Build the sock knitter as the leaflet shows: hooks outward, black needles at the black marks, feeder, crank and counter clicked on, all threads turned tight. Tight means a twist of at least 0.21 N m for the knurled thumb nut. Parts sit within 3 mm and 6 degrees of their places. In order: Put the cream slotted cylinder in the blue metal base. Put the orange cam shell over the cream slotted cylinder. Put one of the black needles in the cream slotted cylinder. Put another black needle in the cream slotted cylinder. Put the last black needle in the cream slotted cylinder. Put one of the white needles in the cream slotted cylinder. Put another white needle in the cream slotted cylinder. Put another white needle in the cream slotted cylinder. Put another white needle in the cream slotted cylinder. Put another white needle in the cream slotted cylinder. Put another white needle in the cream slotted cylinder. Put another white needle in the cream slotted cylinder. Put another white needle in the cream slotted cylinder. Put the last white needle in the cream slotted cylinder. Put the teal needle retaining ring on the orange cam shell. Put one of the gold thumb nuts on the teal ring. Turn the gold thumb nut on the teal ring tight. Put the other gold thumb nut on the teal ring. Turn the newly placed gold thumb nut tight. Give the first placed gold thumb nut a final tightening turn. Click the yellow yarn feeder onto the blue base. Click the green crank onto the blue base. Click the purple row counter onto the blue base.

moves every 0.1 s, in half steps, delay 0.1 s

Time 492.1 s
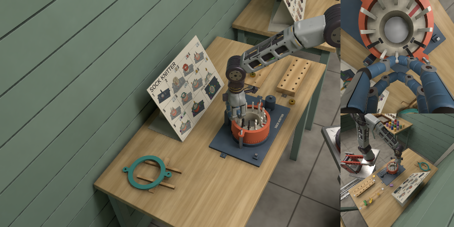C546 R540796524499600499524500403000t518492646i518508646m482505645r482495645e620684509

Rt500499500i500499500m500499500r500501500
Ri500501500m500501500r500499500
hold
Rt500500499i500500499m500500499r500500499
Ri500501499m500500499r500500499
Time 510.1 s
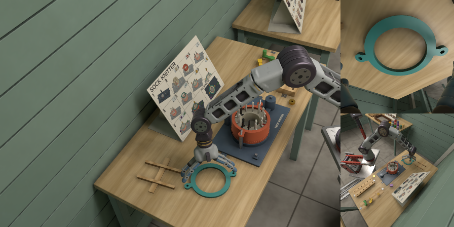C546 R509820468507597477595501532126t518400627i518603628m482602629r482398629e584710491

R507492500531424517500
R508494501522438516500
R508496504515456513500
R505498504506478508500
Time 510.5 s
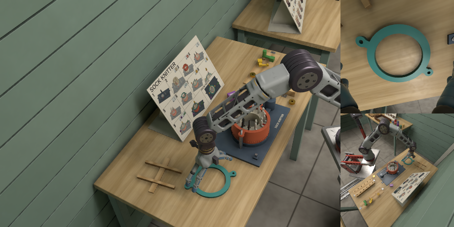C546 R510819468503600497571500570126t518400627i518603628m482602629r482398629e587707486

hold
R500502500500500500500
hold
hold
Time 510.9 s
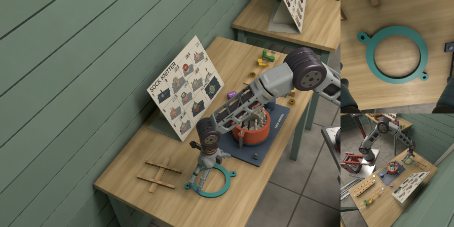C546 R510819469500600500564501577126t518400627i518603628m482602629r482398629e589706485

R500512500
R498530501
R498544501502502499500
R500544500
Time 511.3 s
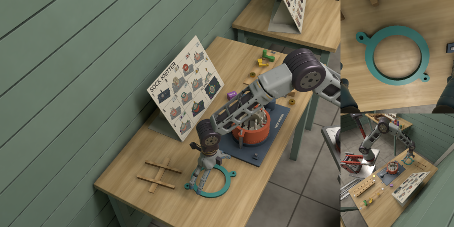C546 R510821469500600500564500577126t518400627i518603628m482602629r482398629e588707485

R499540498
R500536500
R500526500
hold
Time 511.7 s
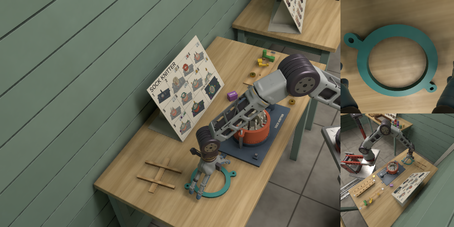C546 R510830469500600500564499577126t518400627i518603628m482602629r482398629e584711484

hold
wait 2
Rt500502502i500497502m500498502r500502501
Rt500506505i500493504m500493504r500506504
Rt500509508i500490506m500490506r500510506
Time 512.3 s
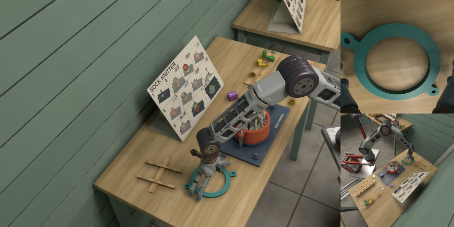C546 R510831469500600500564500577126t518400628i518601630m482601630r482399630e584711484

Rt500511509i500489507m500488507r500511507
Rt500511509i500489508m500489508r500512508
Rt500511508i500489507m500489508r500511507
Rt500511508i500490507m500488508r500510507
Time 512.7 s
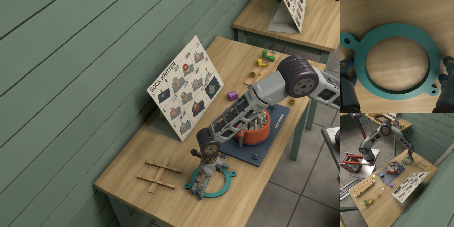C546 R510831469500600500564500577126t518413639i518589638m482588638r482412638e584711484

Rt500506504i500490506m500488507r500510507
Rt500503500i500493503m500492503r500505502
Rt500509503i500483506m500482507r500515505
Rt500516506i500474509m500472509r500525508
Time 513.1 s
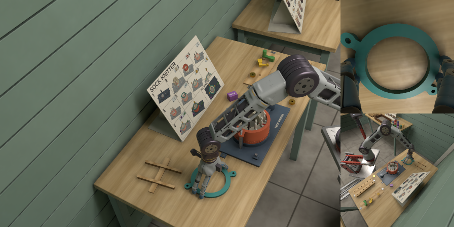C546 R510831469500600500564500577126t518416641i518585641m482585641r482415641e584711484

Rt500519507i500472509m500470509r500528509
R500498500
R500480500m500471509
R501456502
R506424508501494502500
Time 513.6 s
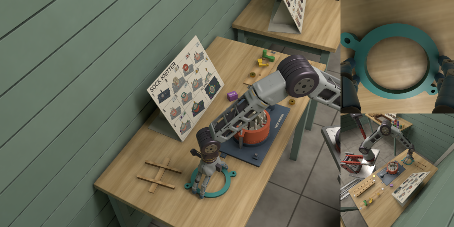C546 R510830469500600501564499577126t518416641i518583641m482583641r482416641e584711484

R515404519500488500500
R531392537500478500500
R544396554500472500500
R558406569500466500500
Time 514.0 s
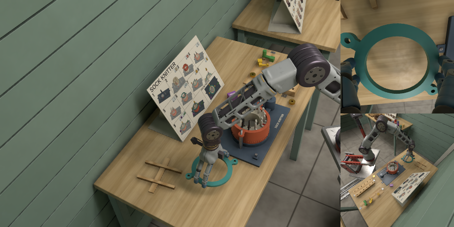C546 R513812473500600501558500582126t518417641i518583641m482583641r482416641e593701487

R563420580499464498500
R570432588499462498500
R575444591500462497500
R579456593502462499500
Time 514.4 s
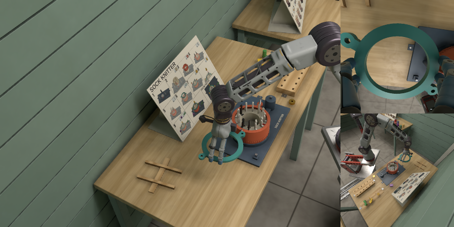C546 R526795488499600500536501593126t518417641i518583641m482583641r482416641e610688496

R578464596500464500500
R581474599500464500500
R581484599500464497500
R580498598502470499500
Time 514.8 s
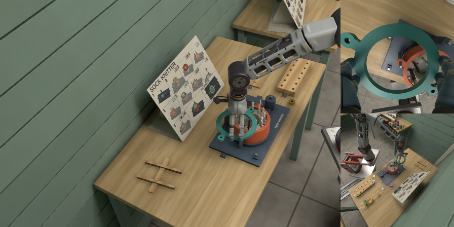C546 R544787511499600499507501600126t518417641i518583641m482583641r482416641e629679504

R572510588502478499500
R553524566502486499500
R533530540
R513522517
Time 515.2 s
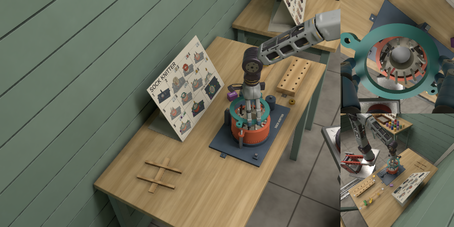C546 R556790526499600500492500600126t518417641i518583641m482583641r482416641e635678507

hold
Rt500519507i500474509m500472509
R500498500
hold
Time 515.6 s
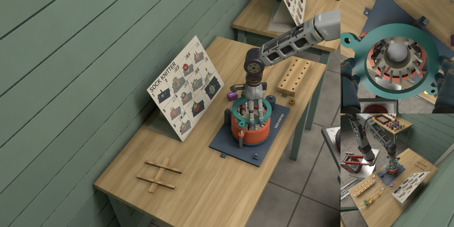C546 R558792528500600500492500600126t518417641i518583641m482583641r482416641e635678508

R500502500
R500508500502500499500
R500512500
R500512500
R501512502
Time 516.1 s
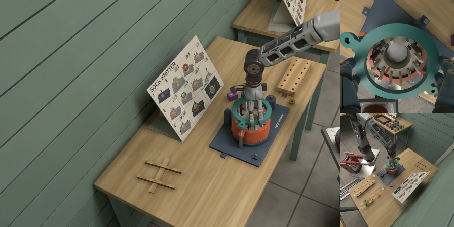C546 R558793528500600501492499600126t519417641i518583641m482583641r482416641e634678508

R501512502
R500512500
R500512500501500502500
R500510500
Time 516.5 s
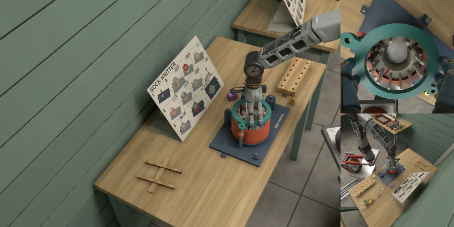C546 R558796528500600501492499600126t519417641i518583641m482583641r482416641e633679508

R500510500
R500512500t499520507i501475508m501473509r501527509
R500512500
R500510500
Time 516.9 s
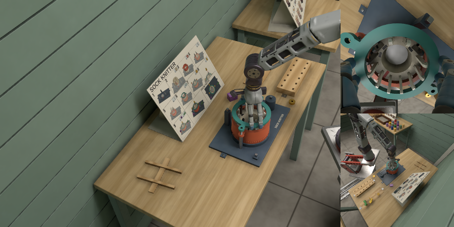C546 R558798528500600501492499600126t518417641i518583641m482583641r482416641e632679508

R500510500
R500512500
R500512500
R500512500
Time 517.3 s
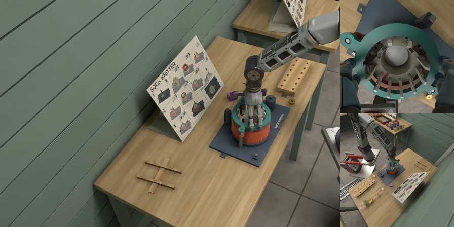C546 R558801528500600501492499600126t518417641i518584641m482584641r482417641e630680509

R500512500
R500512500
R500512500
R500512500
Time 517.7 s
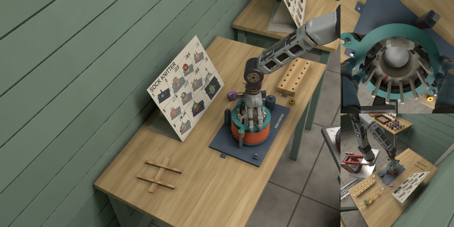C546 R558803528500600501492499600126t518417641i518584641m482584641r482417641e628680509

R500512500
hold
R500504500
hold
